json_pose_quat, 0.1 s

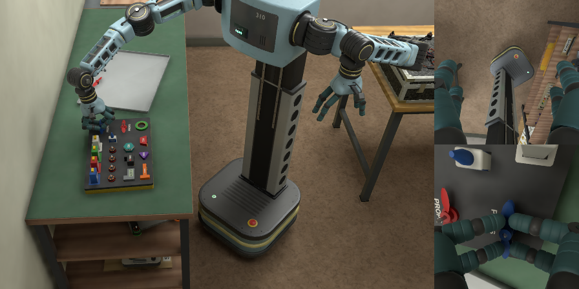R 577 -308 886, -10 18 -98, 82 -55 -19, 2, tips 19 -9 108, 19 10 108, -19 10 109, -19 -10 109. L 235 422 1173, 0 0 -100, 80 -60 0, 112, tips 19 66 131, 19 -66 131, -19 -66 131, -19 66 131. Base. Camera 1289 817 2046, -56 -45 -70, -65 76 3
{"right": {"position": [0.577, -0.308, 0.886], "rotation": [0.104, -0.879, -0.465, 0.002], "gripper": 0.002, "thumb": [0.019, -0.009, 0.108], "index": [0.019, 0.010, 0.108], "middle": [-0.019, 0.010, 0.109], "ring": [-0.019, -0.010, 0.109]}, "left": {"position": [0.235, 0.422, 1.173], "rotation": [0.001, -0.896, -0.445, 0.001], "gripper": 0.112, "thumb": [0.019, 0.066, 0.131], "index": [0.019, -0.066, 0.131], "middle": [-0.019, -0.066, 0.131], "ring": [-0.019, 0.066, 0.131]}, "base": [0.000, 0.000, 0.000]}

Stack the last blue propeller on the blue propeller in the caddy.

{"right": {"position": [0.576, -0.307, 0.884], "gripper": 0.005, "thumb": [0.019, -0.011, 0.108], "index": [0.019, 0.012, 0.108], "middle": [-0.019, 0.011, 0.108], "ring": [-0.019, -0.011, 0.108]}}
